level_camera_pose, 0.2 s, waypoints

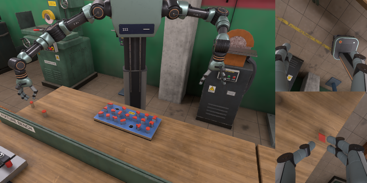R -705 649 959, 1 100 0, -100 1 -8, 25, tips 0 -21 146, 12 20 147, -12 20 147. L 477 539 976, 0 100 0, -100 0 -7, 126, tips 0 75 145, 12 -74 147, -12 -74 147. Base. Camera 730, 0 53 85, 100 0 0
R324662490501600500400501492025t500500500i500500500m500500500 L619635494500600500400500493126t500500500i500500500m500500500 B500500500

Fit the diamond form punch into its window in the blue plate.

R323663490500600500400500492025i500501500
